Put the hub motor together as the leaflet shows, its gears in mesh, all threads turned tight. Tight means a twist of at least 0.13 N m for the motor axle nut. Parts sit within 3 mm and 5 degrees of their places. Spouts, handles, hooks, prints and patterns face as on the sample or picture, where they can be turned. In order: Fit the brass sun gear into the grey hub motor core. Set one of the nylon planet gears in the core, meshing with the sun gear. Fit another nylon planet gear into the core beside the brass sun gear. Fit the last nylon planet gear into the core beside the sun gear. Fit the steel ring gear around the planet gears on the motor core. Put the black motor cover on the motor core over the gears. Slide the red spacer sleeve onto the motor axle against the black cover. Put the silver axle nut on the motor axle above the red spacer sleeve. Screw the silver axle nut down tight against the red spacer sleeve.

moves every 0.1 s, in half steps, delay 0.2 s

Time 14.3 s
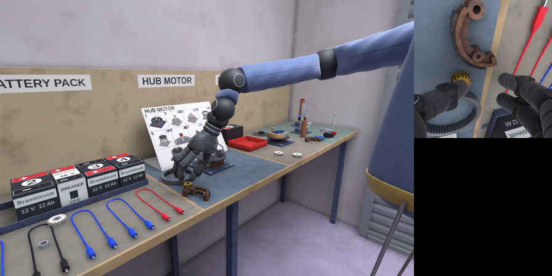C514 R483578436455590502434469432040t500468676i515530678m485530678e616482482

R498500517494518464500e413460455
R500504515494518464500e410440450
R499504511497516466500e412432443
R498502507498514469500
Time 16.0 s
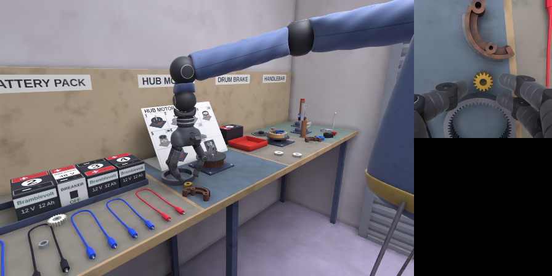C514 R484579442501600500413500451040t500468676i515530678m485530678e584461464

hold
R498512501e496498499
R497526503501500502500e493494496
R498534501e492504494
R499534498t500504500i500496500m500496500e493518496
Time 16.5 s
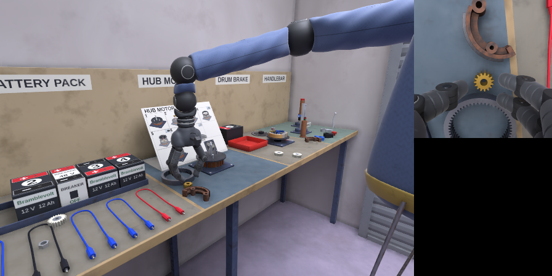C514 R484580443500600500413500451040t500468676i515530678m485530678e584461464

R501526498i500495500m500495500e495518497
R502514499t500504500i500495500
Rt500504500i500495500m500495500
Rt500504500i500495500m500495500
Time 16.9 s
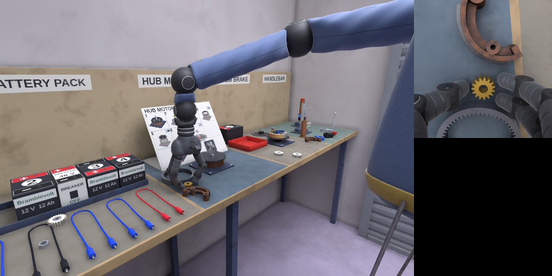C514 R483588443500600500413500451035t500471676i515528678m485528678e582463463

Rt500504500i500495500
Rt500504500i500495500m500495500
Rt500501500i500499500m500499500
Rt500506498i500496498m500496498
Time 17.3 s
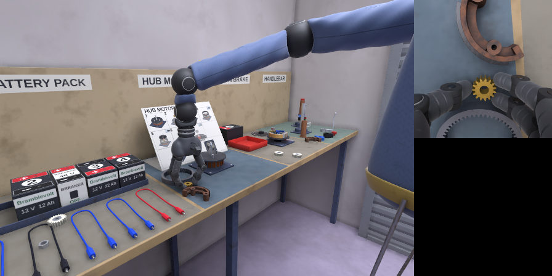C514 R483588443500600500413500451027t500474677i515523678m485523678e582463463

Rt500510496i500493497m500493497
Rt500512496i500492497m500492497
Ri500492498m500492498
hold
hold
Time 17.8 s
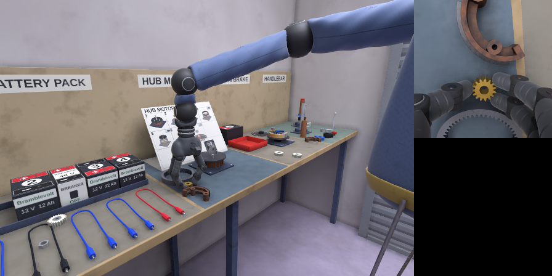C514 R484588443500600500413500451024t500475676i515522677m485522677e582463463

R499482498
R502464501500502500500
R512442520500510500500
R520432542500518500500e528444519
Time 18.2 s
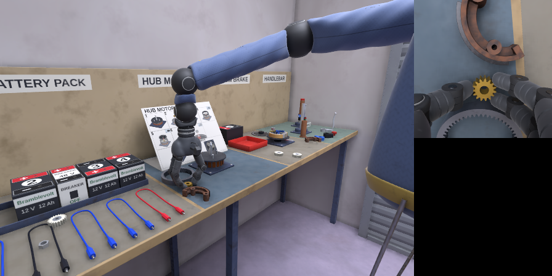C514 R483587443500600500413500451023t500476676i515522678m485521678e582462463

R529430562498526501500e535430522
R534436572498532501500
R536442579500536500500
R537452581500536500500e542466524
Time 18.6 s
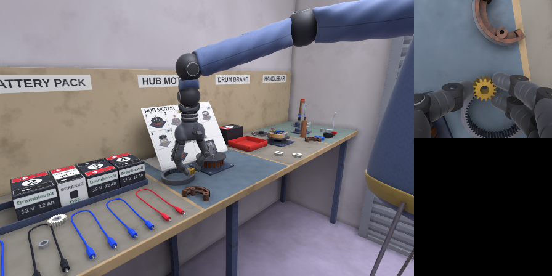C514 R487574451500600500407500462023t500476676i515522678m485521678e588451466

R538454585500538500500e536454517
R538452585500536500500e538464519
R537456583500536500500e533466514
R538458585500536500500e527462509
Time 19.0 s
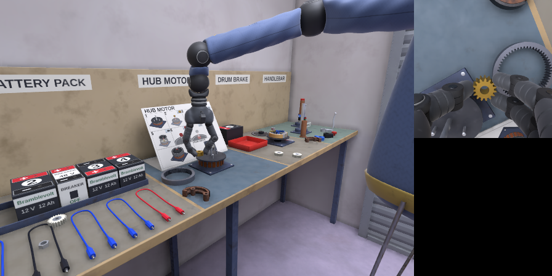C514 R495563469499600500401499489023t500476676i515522678m485521678e598442472

R534464578500536500500e525476510
R529472567502536499500e524496512
R520492544502530499500e515512510
R512504528500522500500e502518506
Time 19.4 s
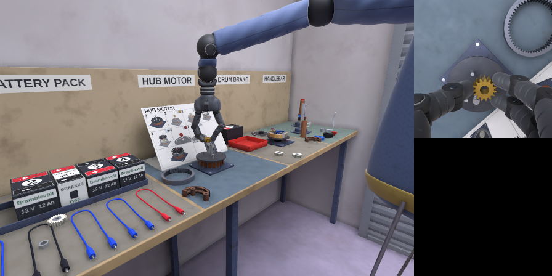C514 R503555488499600500401499516023t500476676i515522678m485521678e607435475

R505514511499512498500
R501514502
R499512496502500499500
R499506496
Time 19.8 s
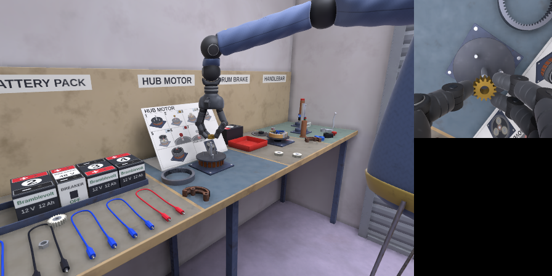C514 R507555495500600499405500533023t500476676i515522678m485521678e609437477

hold
hold
hold
hold
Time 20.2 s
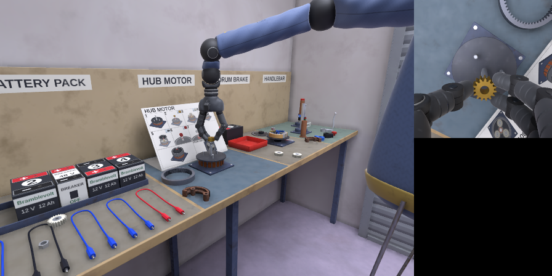C514 R506558495500600500405500533023t500476676i515522678m485521678e609438477

R499498496
hold
R497498497
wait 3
R501498496501500504500
R502498493502500506500
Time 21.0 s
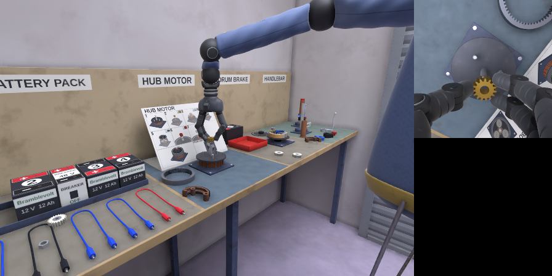C514 R506558495500600500405500533023t500476676i515522678m485521678e608438477

R501500496
R499504496
R499506496
R499510496
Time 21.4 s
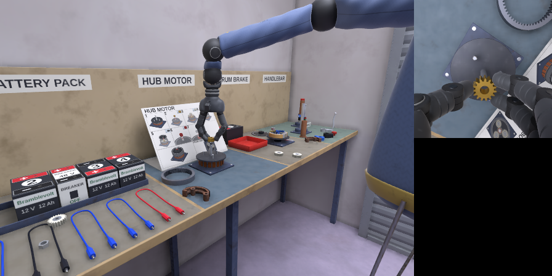C514 R506558494497600501405497533023t500476676i515522678m485521678e611438478

R499516498
R499524498
R499534498
R499544498
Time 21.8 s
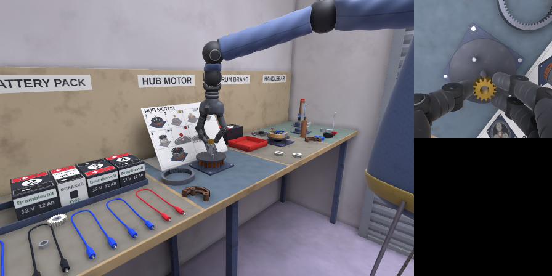C514 R506561494497600501406497533023t500476676i515522678m485521678e611440478

R499548498e492534500
R499546496e487530497
R499530496t500509497i500491497m500492497
R499514498
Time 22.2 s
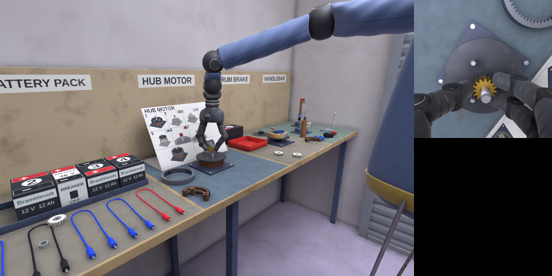C514 R506570494498600501406498533023t500476676i515522678m485521678e609446479

R499504498
hold
hold
R499498496t500505499i500495499m500496499
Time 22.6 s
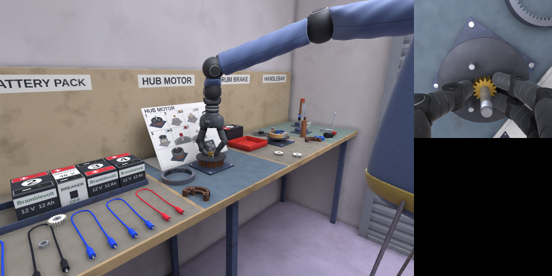C514 R506575494498600501406497533023t500476676i515522678m485521677e609449479

Rt500499500i500499500m500499500
R499496498t500498500i500502500m500501500
Rt500497500i500503500m500503500
R501492498t500497500i500504500m500504500
R501486496t500501500i500500499m500500499
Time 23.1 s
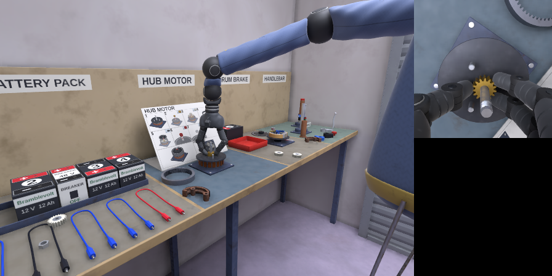C514 R506575494498600501405497533026t500474676i515523678m485522678e609449479

R499468496t500493500i500508500m500509500
R499448498t500491500i500510500m500511500
R502420499505496505500e524452504
R508404500511492511500t500495500i500506500e549436512
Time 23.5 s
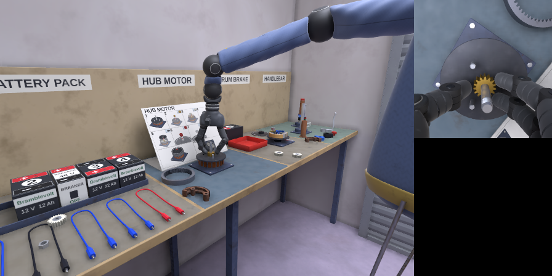C514 R506572494497600501405497533031t500472676i515526678m485525677e609447479

R540414510517488516500e583440525
R573440524519484518500t500499500m500501500e620454536
R592470533522484519500e635474538
R601494537526484518500e638488533
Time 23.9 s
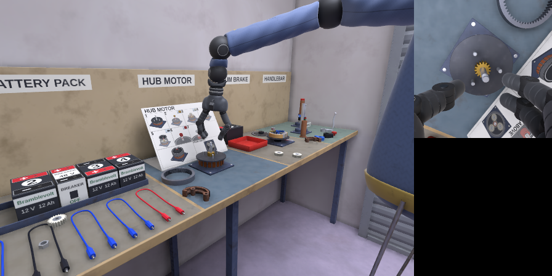C514 R510554495490599509404488527050t500464676i515536678m485535678e621434482

R603512534527484515500e632502528
R601518535528486513500e626508522
R596522534526486505500e608510514
R596528534520486499500e591510508
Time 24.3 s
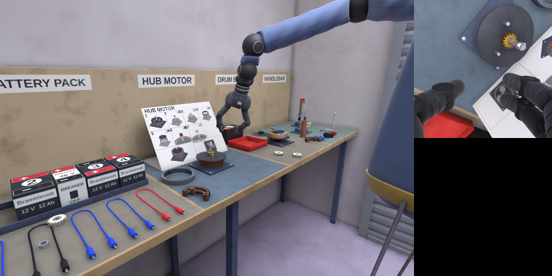C514 R530552503475594525405472511050t500463676i515536678m485536678e651429488

R595528536510486491500e576508504
R595530538499486482500e561506502
R593530539489486476500e544504501
R592530539482486474500e531504500
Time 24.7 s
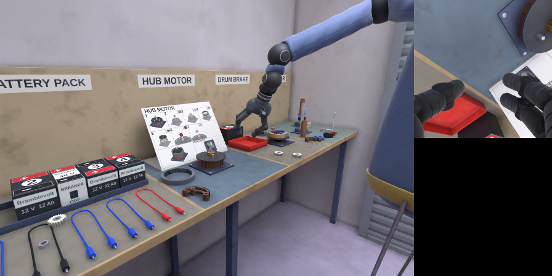C514 R552558511472589535404471497050t500463676i515536678m485536678e671430490

R592530539480486472500e525504499
R592532539479486475500e515506500
R590534540475484478500e509510502
R590536540474484480500
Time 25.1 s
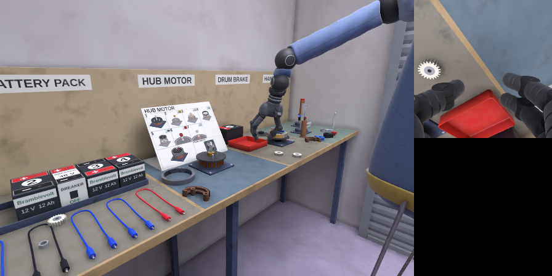C514 R573565520485596523402488488050t500463676i515536678m485536678e680430490

R573538532477488484500
R551536521484490488500e498542509
R525530510492494494500e498544509
R506522500e504540507
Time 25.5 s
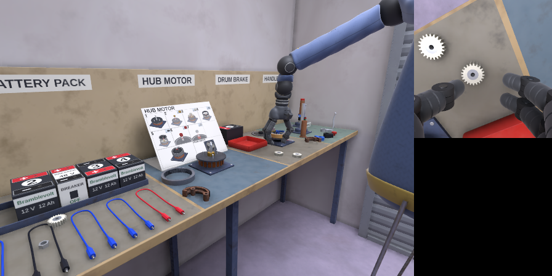C514 R592574527497600503402498478050t500463676i515536678m485536678e682433490

R497508497e497526505
hold
hold
R498514499
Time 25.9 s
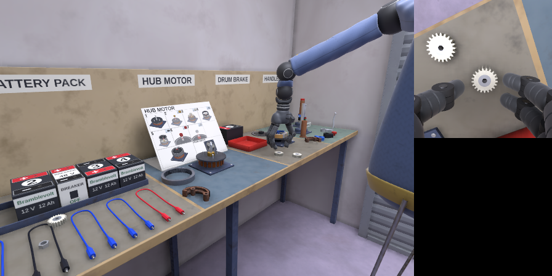C514 R595579529499600500403499475050t500463676i515536678m485536678e683440492

R496530499501500498500
R498536499
R498532499t500504500i500496500m500496500
R499522498i500495500
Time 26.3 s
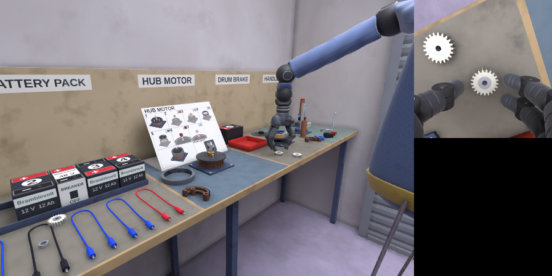C514 R595582529500600500403500475050t500463676i515536678m485536678e682442492

R499510496t500504500i500495500m500495500
Rt500504500i500495500m500496500
Rt500504500i500495500m500496500
Rt500504500i500495500m500496500
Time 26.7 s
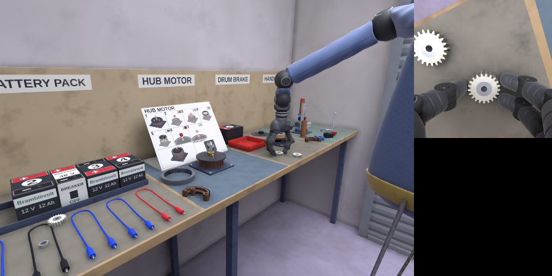C514 R595588529501600500403501475043t500467676i515532678m485532678e680446493

Rt500500501i500499500m500500501
Rt500504499i500497499m500497499
Rt500509497i500494498m500494498
Rt500512496i500491497m500491497
R499498498
Rt500511497i500491498m500491498
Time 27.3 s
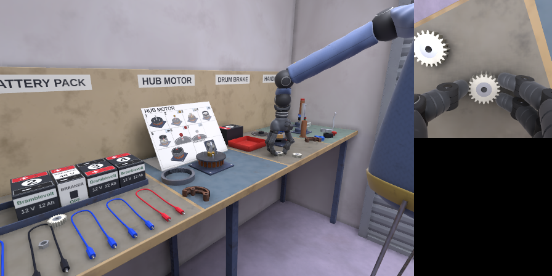C514 R595588529501600500403501475037t500469676i515529678m485529678e681446493

hold
R499494498
R499478496
R494458493e497476497
R475438484
R450430470500498500500
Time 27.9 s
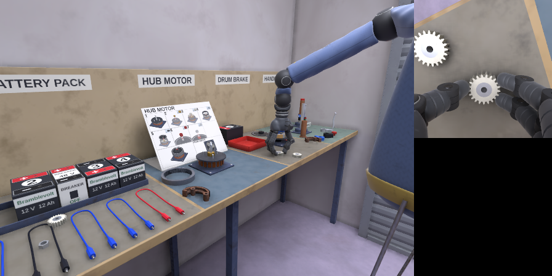C514 R595587529501600500403501475036t500470676i515528678m485528678e681445492

R430434455
R419446445499498498500e441476497
R415456440499496498500e437478496
R413460439500496500500e434482495
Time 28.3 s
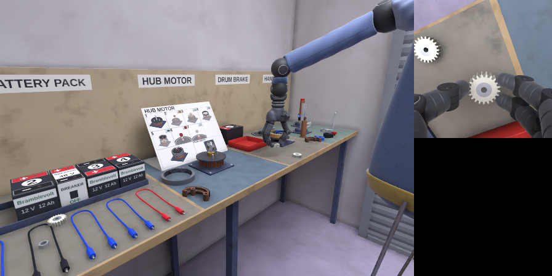C514 R585573524500600501403500475036t500470676i515528678m485528678e677437491

R415468438e434492495
R414470436498496501500e432494494
R412474435e425496491
R410476435500496500500e420498489
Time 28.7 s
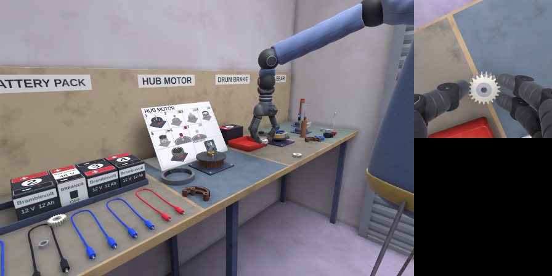C514 R567565511501600501404501473036t500470676i515528678m485528678e663432490

R408478438e420500487
R408480442500498500500e417500483
R404482445500496500500e414502480
R401486450e409508477
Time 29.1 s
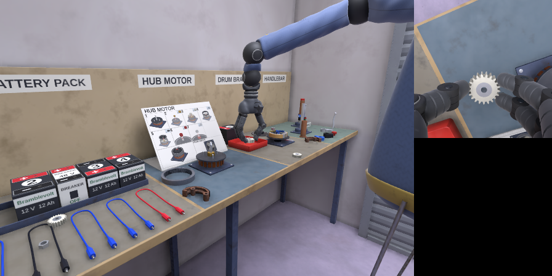C514 R548560498501600500405501470036t500470676i515528678m485528678e646431488

R399492455501496502500e406514474
R398500461e405516470
R405514472500496500500
R417524483
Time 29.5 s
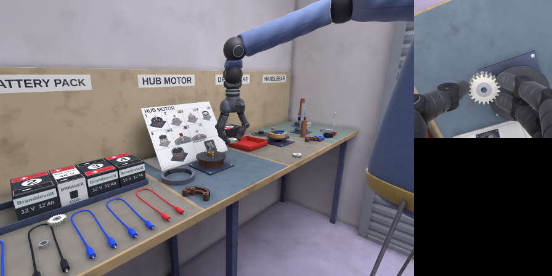C514 R526558488501600500405501468036t500470676i515528678m485528678e626431483

R446534492501498502500
R473536499
R492528502501498502500
R499518502
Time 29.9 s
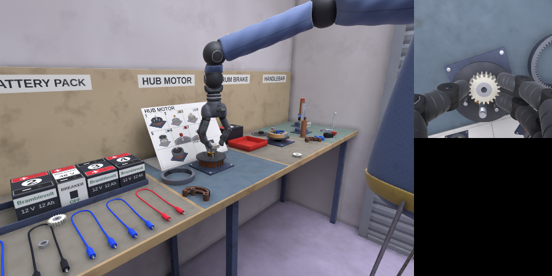C514 R509563485501600500406501466036t500470676i515528678m485528678e609437477

R500514500
R500510500
hold
hold
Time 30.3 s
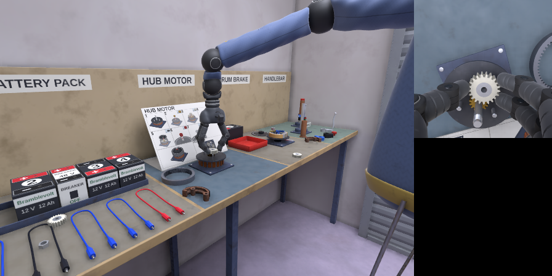C514 R508569485501600500406500465036t500470676i515528678m485528678e608441477

hold
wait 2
R499500498
R499502498
R499504496
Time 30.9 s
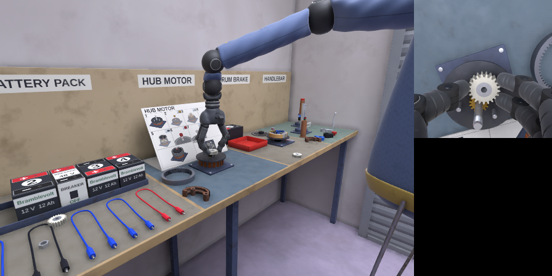C514 R508569486500600500406500465036t500470676i515528678m485528678e608441477

R499506496
R499506498
R499504498
R499500498
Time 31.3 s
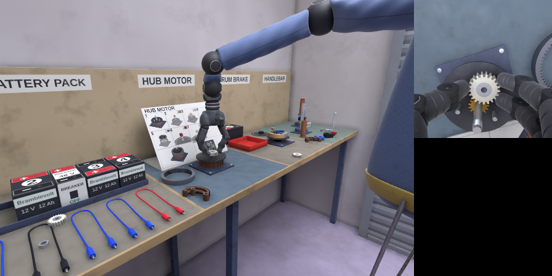C514 R508571486500600500406500465036t500470676i515528678m485528678e607442477

hold
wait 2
R499508498
R499516498e491510496
R499516498
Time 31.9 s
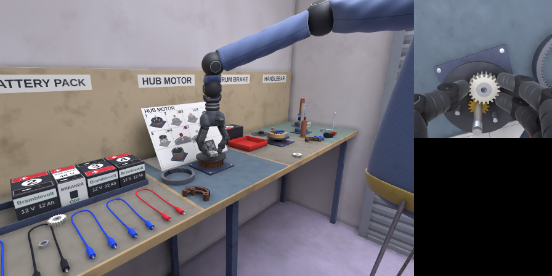C514 R508571486500600500406500465036t500470676i515528678m485528678e607443477

R499508498t500509498i500494499m500494499
Rt500503499i500498499m500498499
Rt500499500i500501500m500501500
Rt500498500i500502500m500502500
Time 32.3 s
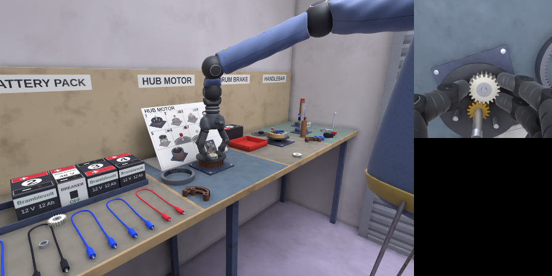C514 R508575486501600500406500465036t500470676i515528678m485528678e607444477

R499496496t500497500i500503500m500503500
R499492496t500496500i500504500m500504500
R501486498t500496500i500504500m500504500
R504470499t500496500i500504500m500504500
R510452499i500503500
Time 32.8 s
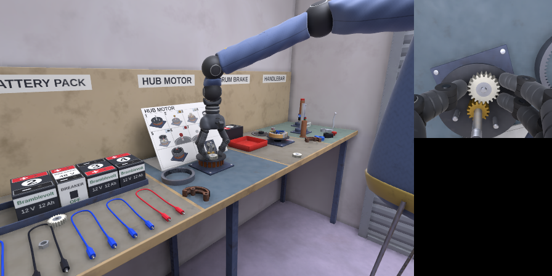C514 R508574486500600500406500465043t500466676i515532678m485532678e607444477

R539444500
R570448499502498499500
R591460506505494505500e598462533
R603472511509490510500e622464537
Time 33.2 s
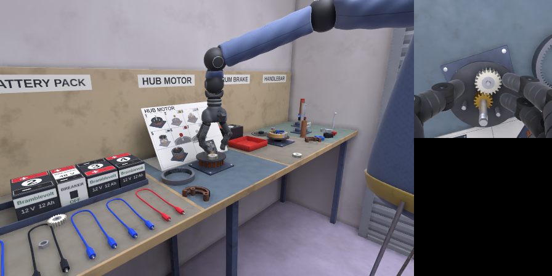C514 R512566486500600500406500465050t500463676i515536678m485536678e612438479

R606484517517486516500e634474536
R605488519524484518500e641478530
R604492524528482517500e637484523
R601496527529482515500e626490515
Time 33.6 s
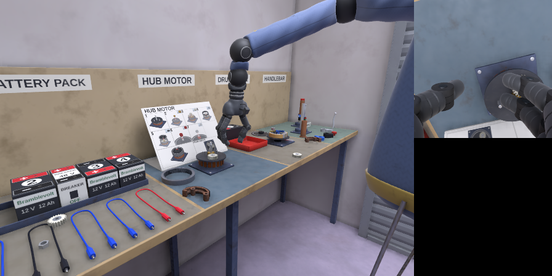C514 R532560488493599508409497458051t500463676i515536678m485536678e637429486

R599502529530482512500e623496510
R598504533532482510500e618502505
R597502538528484505500e610504501
R598504540524484498500e601504497
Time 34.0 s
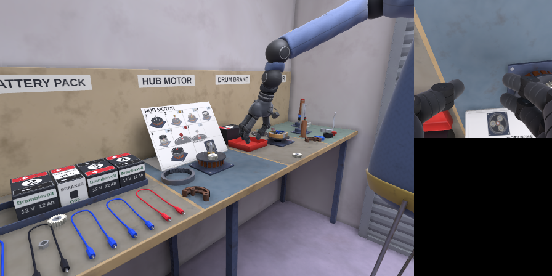C514 R554559495478594528416497445051t500462676i515536678m485536678e665426489

R595506543511484489500e587500493
R593506545499484480500e574496490
R589506546489484474500
R589510544482484474500e563524495
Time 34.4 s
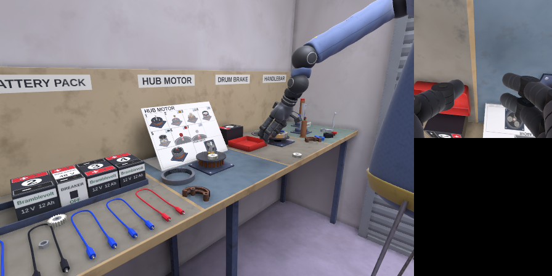C514 R576561504475588539424507435051t500462676i515536678m485536678e687426488

R591514544476484473500e557530497
R593522545473484476500e547530498
R588528542473482478500e540546502
R580540536472482481500e526550505
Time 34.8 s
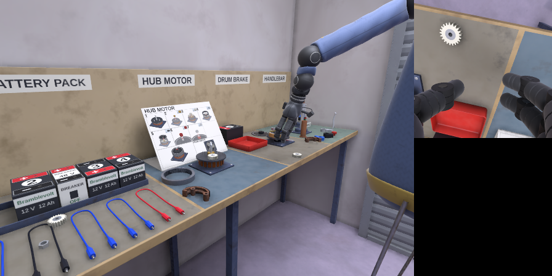C514 R596564513487596525435511425051t500462676i515536678m485536678e701428486

R558550524475484486500
R533550514483488490500
R511538503492494494500
R501522498
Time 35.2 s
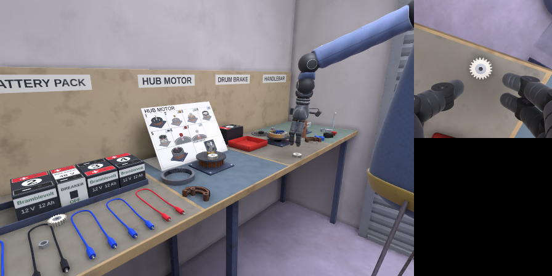C514 R614572521497600504446502416051t500462676i515536678m485536678e707436487

R499510496
hold
hold
hold
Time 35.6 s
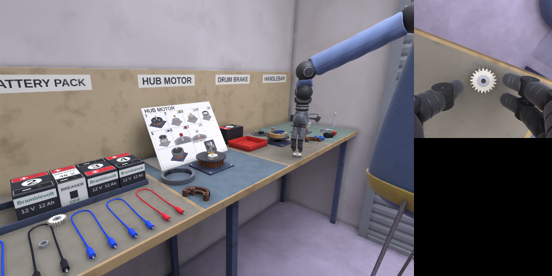C514 R615579521500600500449500414051t500462676i515536678m485536678e705440488

hold
R498512499
R496528501498500501500
R496536501
R498532499t500504500i500496500m500496500
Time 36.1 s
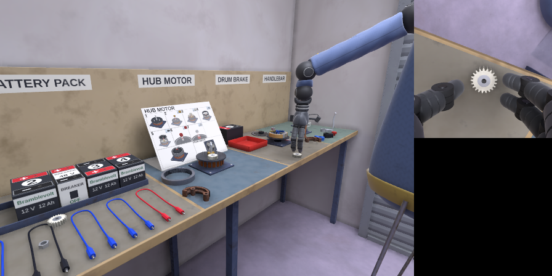C514 R615580521500600501449501414051t500462676i515536678m485536678e704440488

R499522496i500495500m500495500e493516504
R499510496t500505500i500495500e492504502
Rt500504500i500495500m500495500e494504502
R499498498t500504500i500495500m500495500
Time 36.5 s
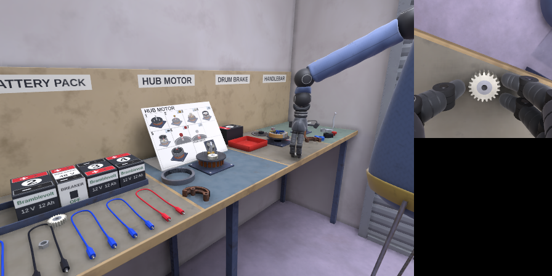C514 R615587522500600499449499414046t500465676i515533678m485533678e702445489

Rt500504500i500495500m500495500
Rt500501500i500499500m500499500
Rt500505499i500496499m500497499
Rt500510497i500493498m500494498
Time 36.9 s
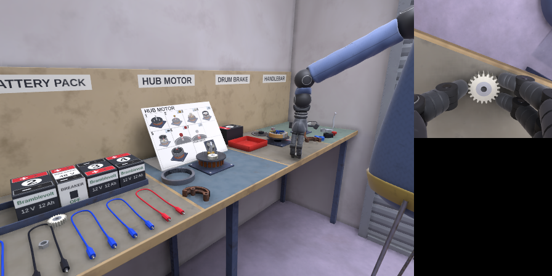C514 R615588521500600500449499414039t500468677i515529678m485529678e702445489

Rt500512496i500491497m500492497
Rm500492498
Rt500512497i500490498m500491498
hold
R499494496
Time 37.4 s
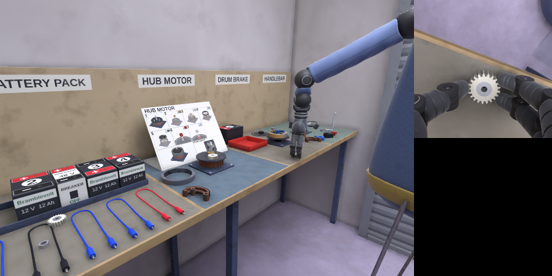C514 R615588522500600500449499414036t500470676i515529678m485528678e702445489

R497478497i500490497
R493460498
R475442492500492500500
R453434488500482500500
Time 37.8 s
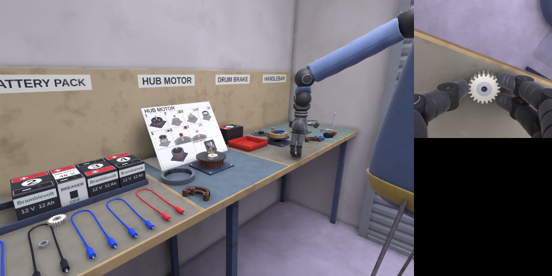C514 R615585521500600500449499414036t500470676i515529678m485528678e702444489

R431438484501472498500
R421450482501466498500e427464505
R414460480500464500500e422468505
R414464480500464500500
